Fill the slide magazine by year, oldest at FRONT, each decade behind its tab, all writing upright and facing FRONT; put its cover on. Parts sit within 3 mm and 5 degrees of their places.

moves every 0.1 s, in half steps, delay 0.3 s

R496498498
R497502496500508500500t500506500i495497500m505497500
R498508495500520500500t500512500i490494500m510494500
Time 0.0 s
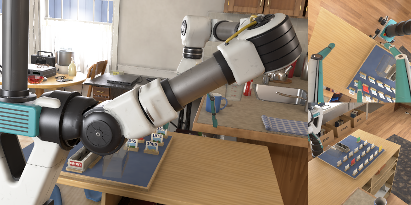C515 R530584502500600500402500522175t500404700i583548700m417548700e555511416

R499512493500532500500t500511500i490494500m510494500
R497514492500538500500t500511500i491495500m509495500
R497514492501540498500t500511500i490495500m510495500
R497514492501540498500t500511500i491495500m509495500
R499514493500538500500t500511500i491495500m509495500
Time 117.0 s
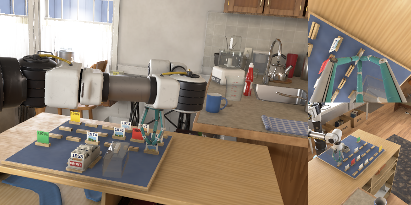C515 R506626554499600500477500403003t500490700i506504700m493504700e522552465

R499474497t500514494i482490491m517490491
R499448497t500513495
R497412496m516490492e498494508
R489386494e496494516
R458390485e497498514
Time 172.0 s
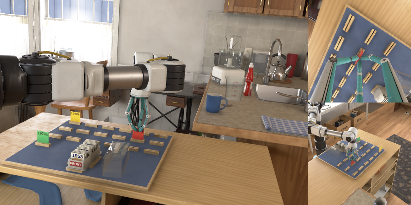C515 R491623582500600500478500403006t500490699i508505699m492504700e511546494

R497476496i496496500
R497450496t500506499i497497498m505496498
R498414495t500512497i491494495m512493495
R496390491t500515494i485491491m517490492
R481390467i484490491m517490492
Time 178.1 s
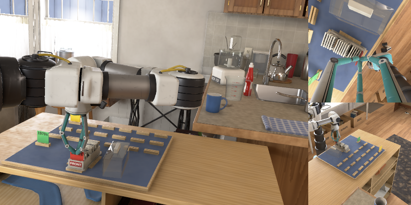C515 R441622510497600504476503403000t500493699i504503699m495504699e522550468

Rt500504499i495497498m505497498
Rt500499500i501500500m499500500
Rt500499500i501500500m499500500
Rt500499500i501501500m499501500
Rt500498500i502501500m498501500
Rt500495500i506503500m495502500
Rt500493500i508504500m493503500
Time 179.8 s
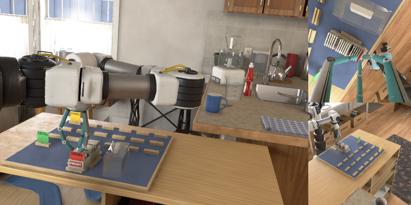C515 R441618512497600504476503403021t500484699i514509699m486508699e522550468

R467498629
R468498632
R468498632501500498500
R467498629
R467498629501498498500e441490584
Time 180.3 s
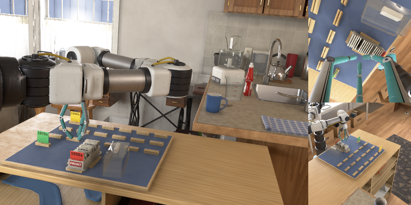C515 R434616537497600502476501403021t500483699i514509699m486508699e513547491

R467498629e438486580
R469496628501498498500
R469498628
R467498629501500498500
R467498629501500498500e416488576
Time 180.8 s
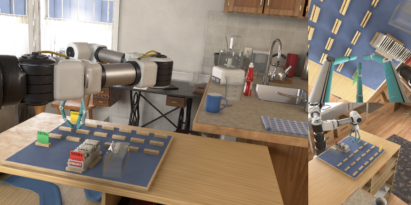C515 R427616565498600501477501403021t500483699i514509699m486508699e499545510

R467496629e409482572
R468494630501500498500
R468494630
R469496628
R469498624
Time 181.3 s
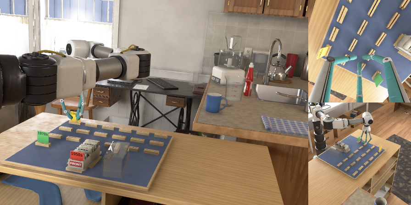C515 R421617589499600499478499403021t500483699i514509699m486508699e485544522

R472500614
R474504597
R482512569
R489518544
R494516520
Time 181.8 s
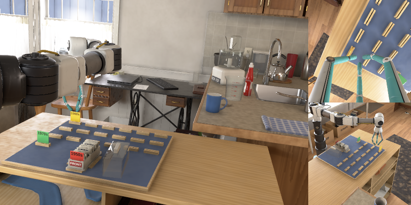C515 R415616616499600499477499403021t500483699i514509699m486508699e459542535

hold
R499504497
hold
hold
hold
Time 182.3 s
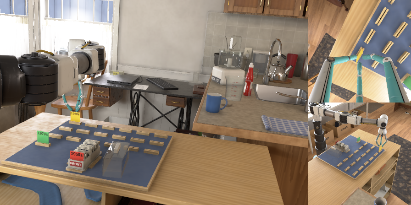C515 R413620624500600500477499403021t500483699i514509699m486508699e444545539

hold
hold
R499496493
R500494491
hold
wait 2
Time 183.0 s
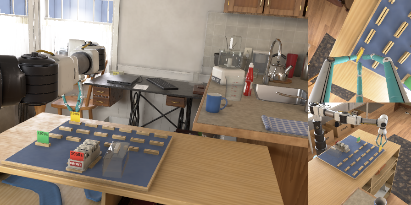C515 R413620624500600500477500403021t500483699i514509699m486508699e444545539

R501508494t500502500i499499500m502499500
R501516494t500505500i497497500m504498500
R502520492499500497500
R501516494t500505500i496498500m504498500
Rt500505500i496498500m504498500
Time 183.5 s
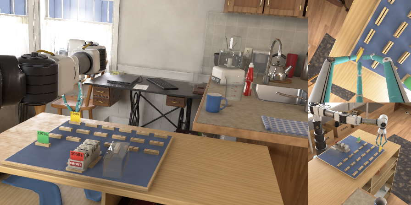C515 R413621624500600500477500403017t500485699i513508699m487507699e445545539

R500502496500500500500t500505500i496498500m504498500
Rt500505500i496498500m504498500
Rt500499500i496498500m499500500
Ri496497500
R498494495i496496500
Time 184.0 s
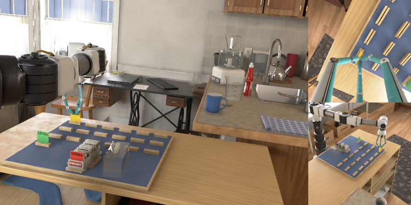C515 R413623624501600500477500403005t500492700i508505700m493505700e444546539

R498474495t500507498i497497498m505496498
R499448493t500513496i492495496m512493496
R502414488t500516494i487491493m517490493
R506392476i486489492
R513406444i485488492m514489493
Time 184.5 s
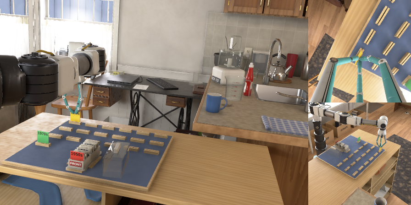C515 R413621624501600499477500403001t500492699i504504699m494504699e445545539

R525436409
R535468381i486489493m515490493
R541486366500500504500
R539494360
R540498358499500506500
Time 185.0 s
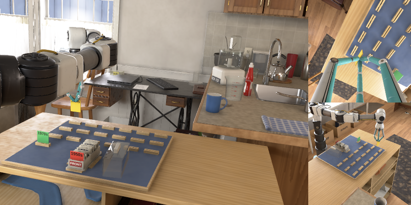C515 R417605612501600500477501403000t500493699i504504699m495504699e462538534

R538498357498500508500
R541498357500500509500
R541498357499500511500
R541498357499500511500
R541500357500500509500
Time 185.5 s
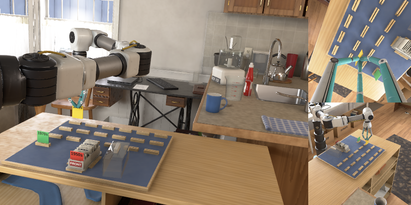C515 R425605587497600502477501403000t500493699i504504699m495504699e485541522

R540498358500500509500
R540498358i486488493
R540498358497498505500
R540498358498498504500
R539498360
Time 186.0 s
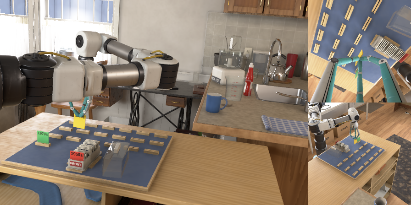C515 R434605555490599504477501403000t500493699i504504699m495504699e509546497

R535498372
R530502385497500501500
R522508414
R514516442
R508516468
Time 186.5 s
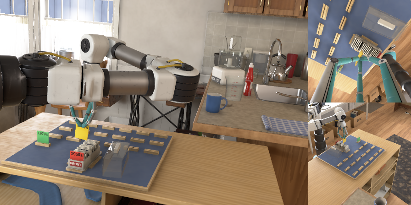C515 R442605530489599504478501403000t500493699i504504699m495504699e519548477

R503512486
R500506496
Ri486487492
R498500499
hold
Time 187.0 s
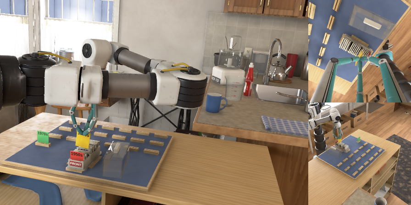C515 R445608521488599503478500402000t500493699i504504699m495504699e522548465

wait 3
R497498501
hold
R497500501
hold
Re497546505
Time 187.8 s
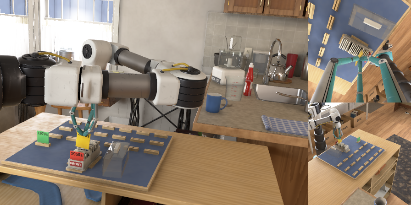C515 R445608521488599502478500402000t500493699i504503699m496504699e522548465

Re497546505
Re497542501
hold
hold
hold
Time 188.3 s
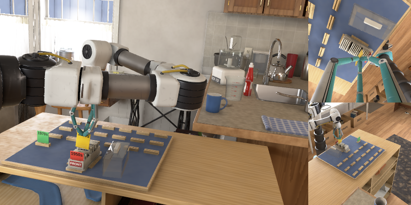C515 R445609521488599502478500403000t500493699i504503699m496504699e522552466

R499500497501504503500
R499504497502506505500
R500508496
R499510497
R499512497
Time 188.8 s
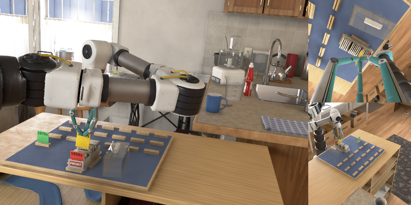C515 R445609521488599503477500403000t500493699i504503699m496504699e522554465

R498512499
R498512499
R498512499
R499514497
R499514497
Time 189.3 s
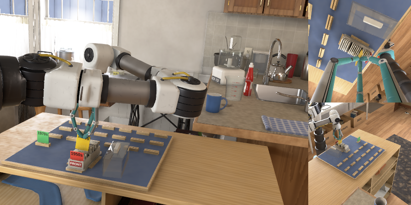C515 R445611521486599503475500403000t500493699i504503699m496504699e522554463

R499512497
R502506496
R505504496
R502504496499500497500i487486492m515490493
R498508499498500495500
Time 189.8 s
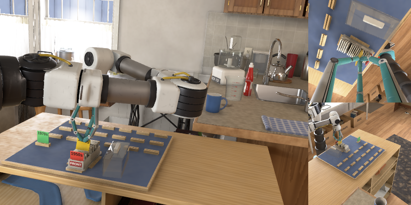C515 R445614521486599503475500403000t500493699i504503699m496504699e523554462

R493510501498500490500
R490510502497500489500
R488510501498500487500
R488510501497500489500
R491512500498500490500
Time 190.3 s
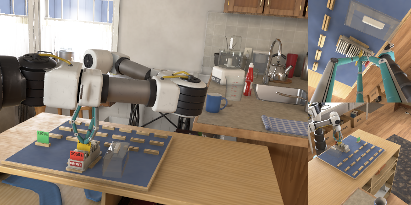C515 R445616521489599503475500403000t500492699i504503699m496504698e522553465

R492512498
R494512499500500496500
R494512499500500496500e494506511
R496510500e496508507
R496510498499500497500e498504504
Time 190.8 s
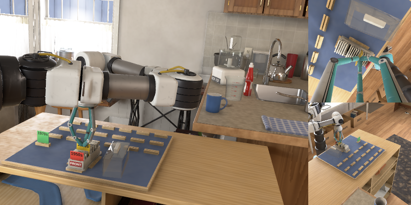C515 R444619521496600501475500403000t500492699i504503699m496503698e521551472

R497508496
hold
hold
hold
Rt500510497i489490495m511493495
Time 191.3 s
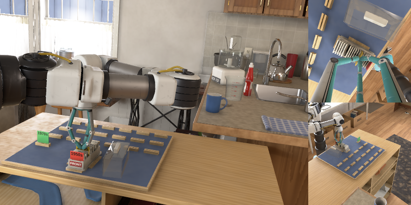C515 R444622521498600500475500403000t500492699i504503699m496503698e520552474

Rt500503499i496497498m504498498
Rt500499500i501500500m499500500
Ri501501500m499501500
Rt500499500i502501500m499501500
Rt500498500i502501500m498501500
Rt500495500i506503500m494502500
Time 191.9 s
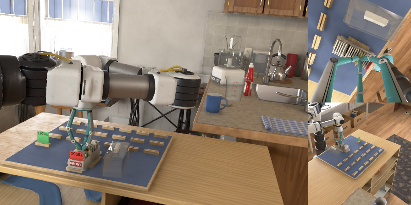C515 R444622521498600500475500403002t500491700i505504699m495504699e520552474

Rt500493500i507504500m493503500
Rt500496500i506503500m494503501
hold
R498496499
R498484499m499500500
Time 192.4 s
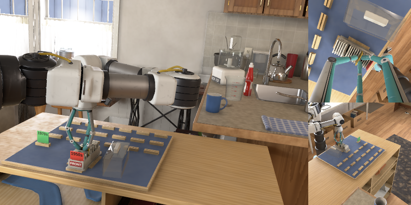C515 R444622521498600500475500403015t500485700i512507699m489507699e520552474

R496470500
R482462509
R463466524
R437478544
R414488561
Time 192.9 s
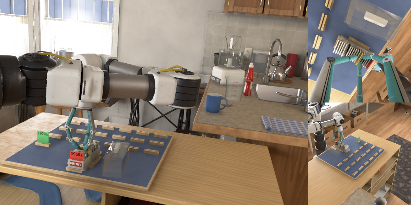C515 R444620522498600501475500403021t500483700i515509699m486509700e520551474

R400494570501498498500
R393498575
R391500574501496498500
R391500574
R392500573e409480601
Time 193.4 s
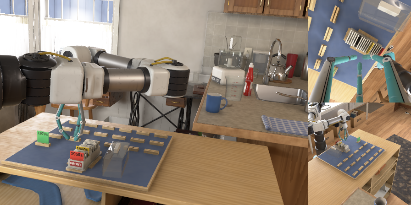C515 R431616531498600500475500403021t500483700i515509699m486509700e512547492

R396500570501498498500e410480591
R407500562
R423504552
R445512537
R466518523
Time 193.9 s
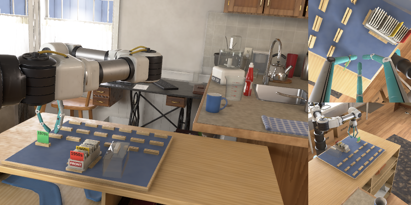C515 R407617548500600500477500403021t500483700i515509699m486508700e488542520

R482516509
R493510501
hold
hold
hold
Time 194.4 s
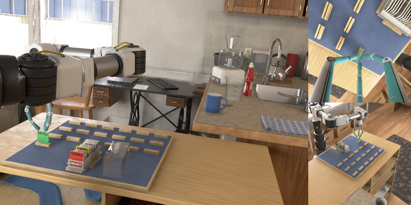C515 R397620555500600500478500403021t500483700i515509699m486509700e480542525

hold
hold
hold
R500496496
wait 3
R499506497t500503500i498499500m503498500
R499516497t500505500i496497500m505497500
R499520497t500505500
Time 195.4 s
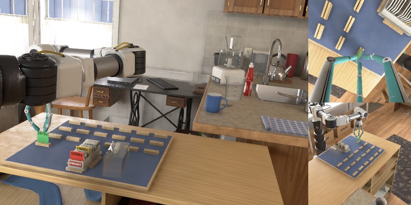C515 R397620554500600500478500403021t500483700i515509699m486509700e481542525

R499516497t500505500i496497500m505497500
Rt500505500i496498500m505497500
Rt500505500i496498500m505497500
Rt500500499i496498500m500499500
Rt500500499i495497500
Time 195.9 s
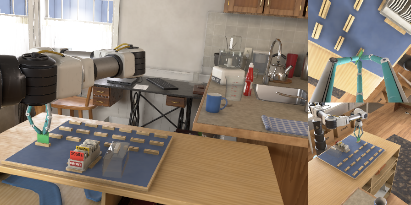C515 R397623555500600500478500403006t500491700i509505700m493505700e481543525

hold
R499494497t500504499i496497498m506496498
R499478497t500510497i491494495m512493495
R499454497t500514495i485490492m518490492
R505422496t500514495i484490492m517490492
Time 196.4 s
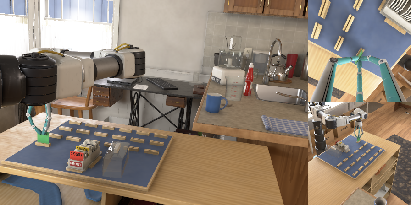C515 R397623554500600500478500403003t500490700i505504700m493504700e481543525

R514400491499500502500m517489492
R543408477501500503500
R578434464502500505500
R607464450503500508500
R623482446501500512500
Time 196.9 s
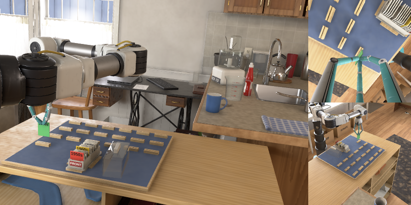C515 R399609554499600500478500403000t500492699i504503699m496503699e483540523

R626494444502500513500
R625498446502500513500
R623498445502500510500
R619498445501500507500
R607498450
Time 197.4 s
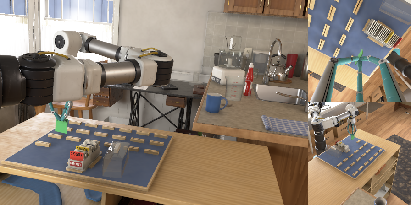C515 R421605545492600502478500403000t500492699i504503699m496503699e502544506

R590500457
R566508469
R542514479
R522514489
R508510493
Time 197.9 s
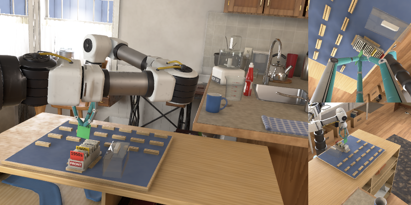C515 R443605536487599503478500403000t500492699i504503699m496503699e518549479

Re498530495
hold
R498498499
hold
hold
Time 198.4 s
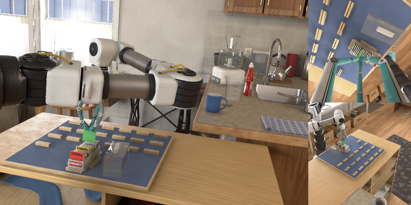C515 R448608534488599503478500403000t500492699i504503699m496503699e520553472

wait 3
R498498499
hold
hold
R499500497501500503500
R500502496502498505500
R500506496503498506500
R500508496
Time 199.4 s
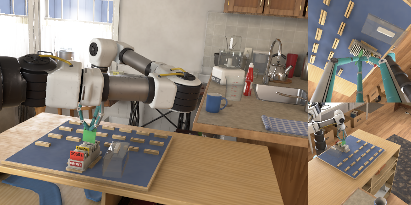C515 R448608534488599503478500403000t500492699i504503699m496503699e520553473

R497510496
R497512496
R498514499
R498514499
R499512497
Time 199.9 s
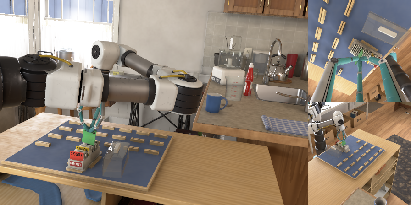C515 R448610534485599504478501402000t500492699i504503699m496503699e521554470

R499512497
R499512497
R499512497
R502510496
R505506496
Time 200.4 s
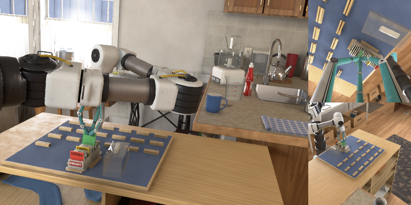C515 R448613534485599504478501402000t500492699i504503699m496503699e521554469

R505504496499500497500
R499504497500500496500
R494508499499500493500
R491510500498500490500
R491510500497500489500
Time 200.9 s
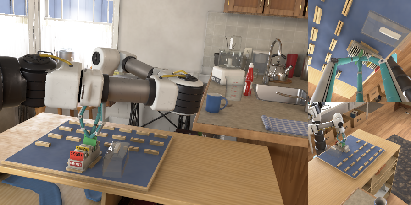C515 R448615534486599504478500402000t500492699i504503699m496503699e521554469

R488510501497500489500
R490510502498500490500
R491510500499500493500
R494512499499500493500
R495512497
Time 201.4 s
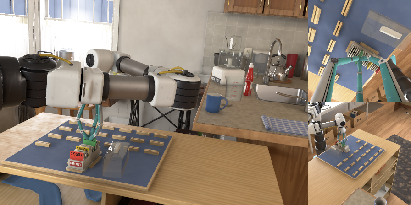C515 R447618534493600502478500402000t500492699i504503699m496503699e520552475

R494512499498500495500
R496512498
R496510498
hold
hold
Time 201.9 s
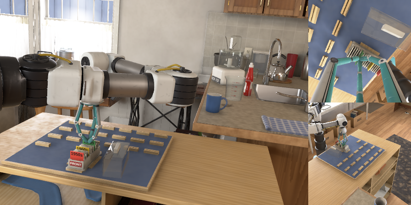C515 R446621534496600501478500402000t500492699i504503699m496503699e519551478

R499498497
hold
hold
Rt500508497i491494496m509494496
Rt500501500i499499500m501499500
Rt500499500i501500500m499500500
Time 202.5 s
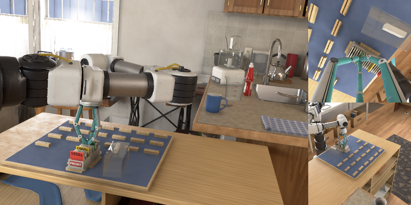C515 R446622534497600501478500402000t500492699i504503699m496503699e518551479

Rt500499500i501501500m499501500
Rt500499499i502501499m499501499
Rt500498500i502501500m498501500
Rt500492500i508504500m492504500
Rt500488500i512506500m488506500
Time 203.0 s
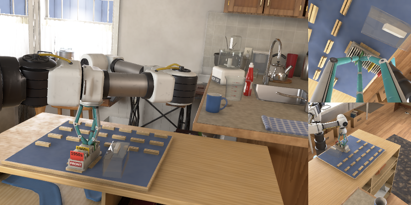C515 R446622534497600501478500402004t500490700i505504700m494504700e518551479

Rt500492500
hold
hold
hold
R499492497
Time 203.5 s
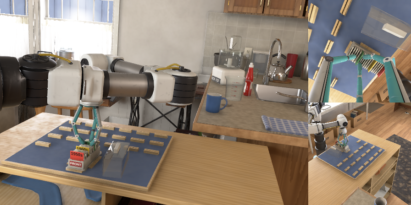C515 R446622534497600501478500402028t500478699i517510699m483510699e518551479

R499478497
R503462495500502500500e503510490
R509450491500508500500
R519452485500518500500
R525462482500532500500
R528476481498542499500
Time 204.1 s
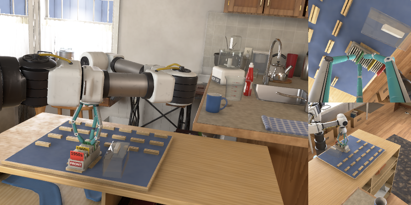C515 R447620534497600501478500402030t500478699i518511699m481511699e518551479

R528484481498546499500
R527492483498548499500
R524494483498548499500e507510470
R524496483498548499500e507510470
R522496484498548499500e506514471
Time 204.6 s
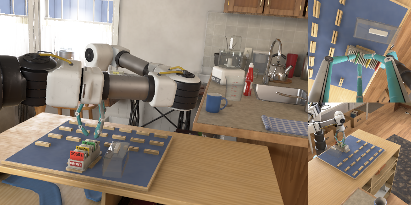C515 R452613532497600501458500409030t500478699i518511699m481511699e520552473

R522496484498548499500
R521496486498548499500
R521496486498548499500
R521496486500548500500
R519496485500548500500
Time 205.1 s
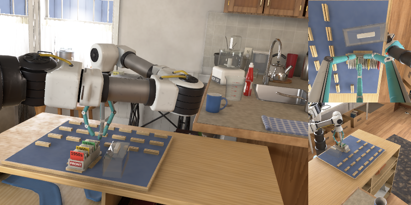C515 R457612529498600501429499429030t500478699i518511699m481511699e522554467

R522496484500548500500e501508471
R522496484498548499500e503506472
R522496484498548499500e507488470
R524498483499548497500e507480465
R524496483499548497500
